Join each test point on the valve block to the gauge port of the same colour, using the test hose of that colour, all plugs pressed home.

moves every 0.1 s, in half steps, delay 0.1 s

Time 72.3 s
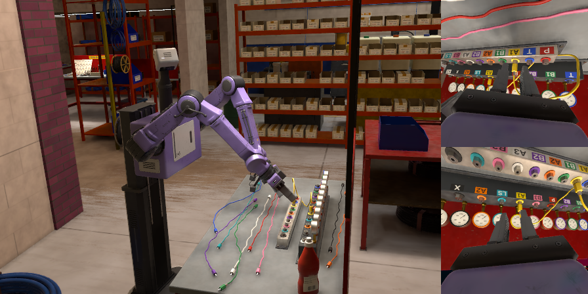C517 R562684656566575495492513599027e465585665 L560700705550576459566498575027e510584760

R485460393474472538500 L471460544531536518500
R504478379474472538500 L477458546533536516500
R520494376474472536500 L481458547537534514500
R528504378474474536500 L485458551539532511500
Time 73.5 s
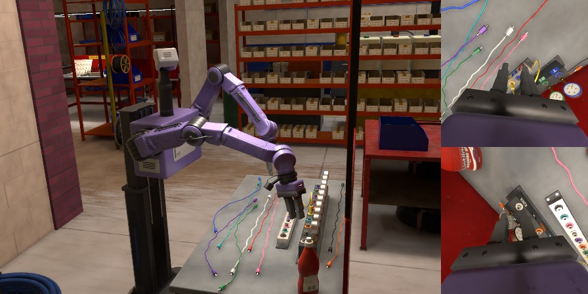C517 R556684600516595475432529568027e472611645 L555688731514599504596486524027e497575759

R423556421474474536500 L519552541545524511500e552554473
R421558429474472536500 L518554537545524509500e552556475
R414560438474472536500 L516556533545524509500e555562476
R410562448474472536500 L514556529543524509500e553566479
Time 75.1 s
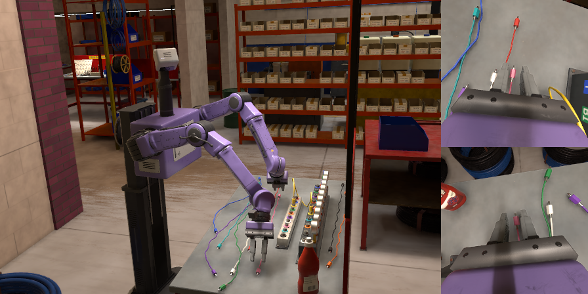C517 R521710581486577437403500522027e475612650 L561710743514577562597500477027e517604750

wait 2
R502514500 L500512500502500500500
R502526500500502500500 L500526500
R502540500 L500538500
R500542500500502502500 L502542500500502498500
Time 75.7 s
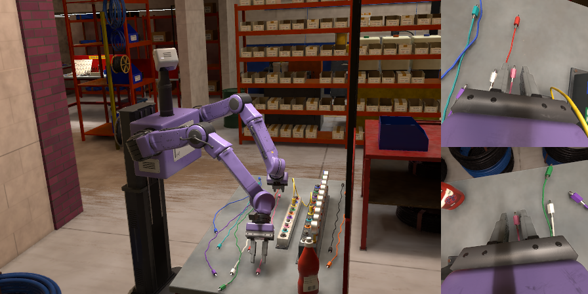C517 R521712581486577438403500523027e476614650 L561712743514576563597500477027e518605750

R500540500 L502538500
R498532500 L500532502
R500520500
L498510500
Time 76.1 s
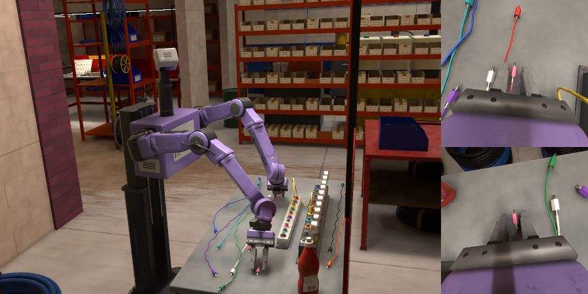C517 R521719581484577438403499524027e477620649 L561718743516576563597500476028e518610748

hold
R502502502500500500473 L500510500500500502473
hold
L502508500
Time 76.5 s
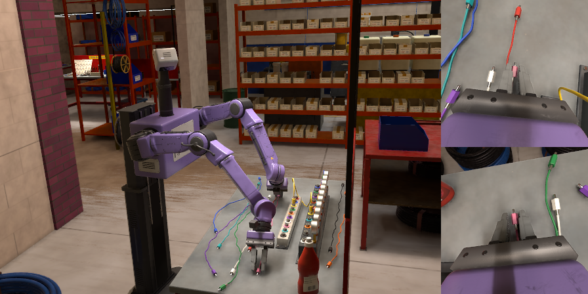C517 R521719581485577438403500524013e477621649 L561718743515576563597500476013e518611748

R502502500
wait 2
Le513504515
Le530510536
Le548518559
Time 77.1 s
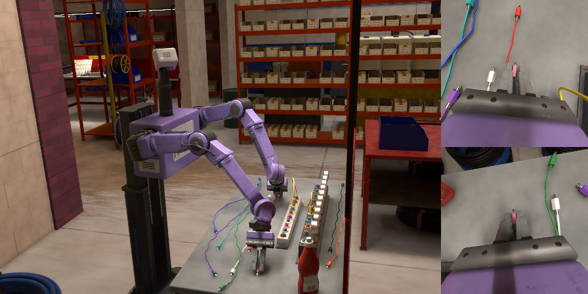C517 R521719581485577438403500524013e477621649 L560718743515576564597501476013e520611750

Le553526569
Le553534575
R502500500 L502506500e547538571
R502492502 L502498498496498498500e532522556
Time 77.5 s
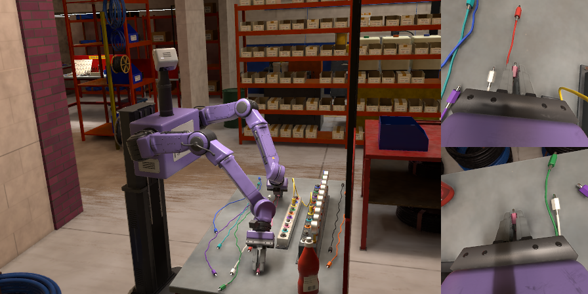C517 R521719581485577438403500524013e477621649 L560718743515576564597501476013e528616761

R502480504502502496500 L502486496494496496500e516500537
R505460510507508489500 L499466490486492493500e506472532
R505442516515516481500 L499444484477486489500
R508428528520522473500 L498426476469482488500
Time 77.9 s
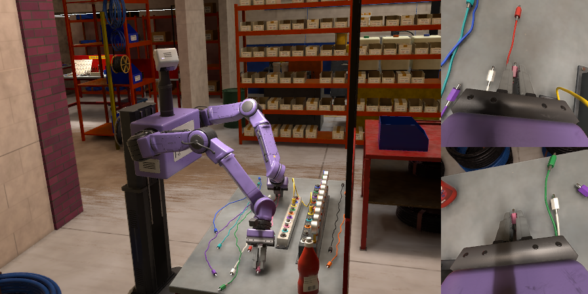C517 R522716582486578439403502526013e476615649 L561715742515578560598498479013e531613767

R510422537524526468500 L502418468465478486500
R515420549526528466500 L505416460463476486500
R520422557528528466500 L509416453461474485500e487442547
R522426563528528466500 L511418447461474485500e487450545
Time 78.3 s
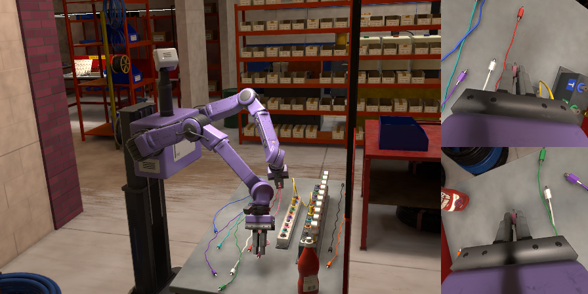C517 R523704587492586450409513538013e471604648 L561704738515586548599488491013e529604773

R524430567528528466500 L514418445461476485500
R527432570528528466500 L516420441461476485500
R529436574528528466500 L518422439461476485500
R529438576528528466500 L520424435461476485500
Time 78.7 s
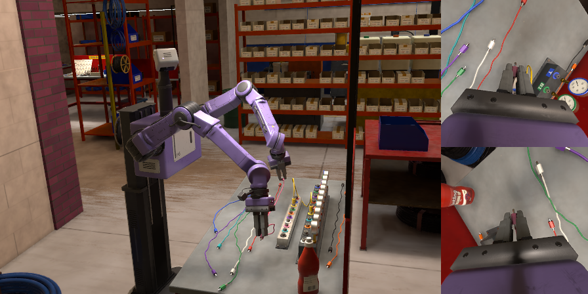C517 R528691599504594466421524557013e462590647 L564689728518594528597478511013e526595781

R531442578526528466500 L522426432461476485500e487474519
R533444580526528466500 L523430428459476485500
R537448582526526466500 L527434426459474485500
R540454584528526466500 L531440422459474485500
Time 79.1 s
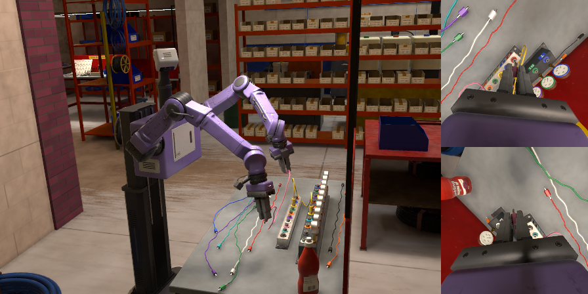C517 R532682611517596477435528571013e457584648 L567678718523597511593474527013e524591783

R544460585528526464500 L533446418461476485500
R546466585528528464500 L536454411461476483500
R550472587526528464500 L540462409461476483500e496504470
R552480587526528466500 L542472407461476483500
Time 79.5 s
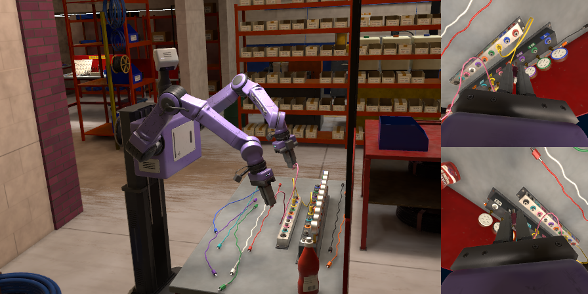C517 R540675627535593489455527585013e452578651 L573668703533594492584475548013e522589779

R554486589526528466500 L544482407459476485500
R554494589528526466500 L544494405459476485500
R552504585528526464500 L544506407459476483500
R547522571528526464500 L537526415461476483500
